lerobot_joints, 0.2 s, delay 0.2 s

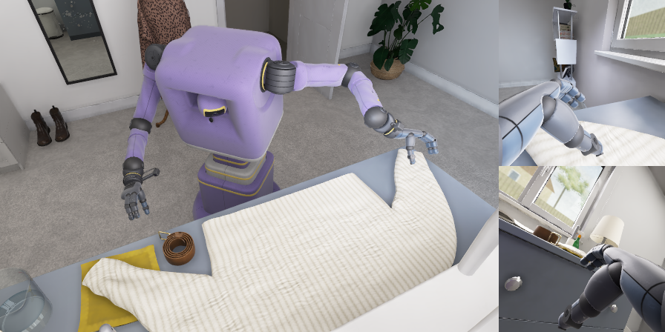R joints 36 19 -37 92 -156 16 -160, 633 -47 163, 50 54 -68, 68 23 69, 83, tips 16 -11 104, 26 92 106, 7 92 106. L joints 115 141 -104 120 19 -78 137, 158 774 291, 41 57 -71, 73 -67 -11, 71, tips 17 3 106, 26 -84 107, 7 -84 107. Torso joints 209. Camera 1089 564 963, -68 -30 -67, -39 92 -3
{"right_j1.pos": 35.7, "right_j2.pos": 18.6, "right_j3.pos": -37.3, "right_j4.pos": 91.8, "right_j5.pos": -156.4, "right_j6.pos": 16.3, "right_j7.pos": -160.4, "right_grip.pos": 100, "right_thumb_x.pos": 16.4, "right_thumb_y.pos": -10.7, "right_thumb_z.pos": 103.8, "right_index_x.pos": 26.3, "right_index_y.pos": 91.9, "right_index_z.pos": 106.4, "right_middle_x.pos": 7.2, "right_middle_y.pos": 91.9, "right_middle_z.pos": 106.4, "left_j1.pos": 115.3, "left_j2.pos": 141.3, "left_j3.pos": -104.1, "left_j4.pos": 119.7, "left_j5.pos": 18.8, "left_j6.pos": -78.4, "left_j7.pos": 137.3, "left_grip.pos": 86, "left_thumb_x.pos": 16.6, "left_thumb_y.pos": 3.3, "left_thumb_z.pos": 106.0, "left_index_x.pos": 26.3, "left_index_y.pos": -83.5, "left_index_z.pos": 106.9, "left_middle_x.pos": 7.2, "left_middle_y.pos": -83.5, "left_middle_z.pos": 106.9, "t1.pos": 209.2}

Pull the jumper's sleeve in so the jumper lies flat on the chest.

{"right_j1.pos": 35.7, "right_j2.pos": 18.6, "right_j3.pos": -37.3, "right_j4.pos": 91.8, "right_j5.pos": -156.4, "right_j6.pos": 16.3, "right_j7.pos": -160.4, "right_grip.pos": 100, "right_thumb_x.pos": 16.4, "right_thumb_y.pos": -10.8, "right_thumb_z.pos": 103.8, "right_index_x.pos": 26.3, "right_index_y.pos": 92.7, "right_index_z.pos": 106.7, "right_middle_x.pos": 7.2, "right_middle_y.pos": 91.6, "right_middle_z.pos": 106.9, "left_j1.pos": 113.1, "left_j2.pos": 140.6, "left_j3.pos": -94.3, "left_j4.pos": 116.6, "left_j5.pos": 24.4, "left_j6.pos": -73.3, "left_j7.pos": 130.2, "left_grip.pos": 100, "left_thumb_x.pos": 16.6, "left_thumb_y.pos": 10.8, "left_thumb_z.pos": 104.1, "left_index_x.pos": 26.3, "left_index_y.pos": -92.2, "left_index_z.pos": 106.5, "left_middle_x.pos": 7.2, "left_middle_y.pos": -91.2, "left_middle_z.pos": 106.7, "t1.pos": 209.3}
